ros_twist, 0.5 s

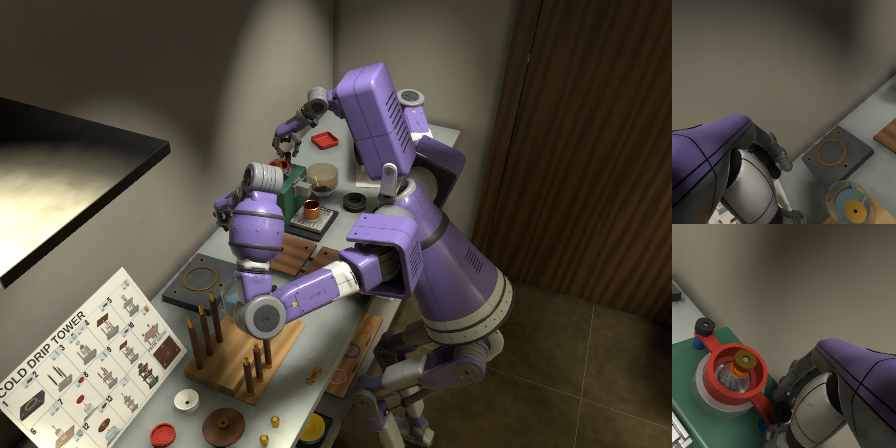R 582 -332 217, -1 -1 -100, 95 30 -1, 25, tips 15 27 124, 23 67 126, 6 67 125, -10 41 66. L 418 250 385, 0 0 -100, -99 15 0, 43, tips 15 -18 124, 24 -75 126, 6 -76 125, -10 -40 66. Base. Camera -230 1179 1313, 30 -71 -64, -92 -39 1

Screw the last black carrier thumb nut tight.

right_twist: {linear: {x: 0.001, y: 0.000, z: -0.001}, angular: {x: -0.01, y: -0.01, z: 1.83}}
right_gripper: {position: 0.025}
right_thumb: {thumb_x: 0.000, thumb_y: 0.003, thumb_z: 0.000}
right_index: {index_x: 0.000, index_y: -0.002, index_z: 0.000}
right_middle: {middle_x: 0.000, middle_y: 0.000, middle_z: 0.000}
right_ring: {ring_x: 0.000, ring_y: 0.000, ring_z: 0.000}
left_twist: {linear: {x: 0.000, y: 0.000, z: 0.000}, angular: {x: 0.00, y: 0.00, z: 0.00}}
left_gripper: {position: 0.042}
left_thumb: {thumb_x: 0.000, thumb_y: 0.000, thumb_z: 0.000}
left_index: {index_x: 0.000, index_y: 0.000, index_z: 0.000}
left_middle: {middle_x: 0.000, middle_y: 0.000, middle_z: 0.000}
left_ring: {ring_x: 0.000, ring_y: 0.000, ring_z: 0.000}
cmd_vel: {linear: {x: 0.000, y: 0.000}, angular: {z: 0.000}}
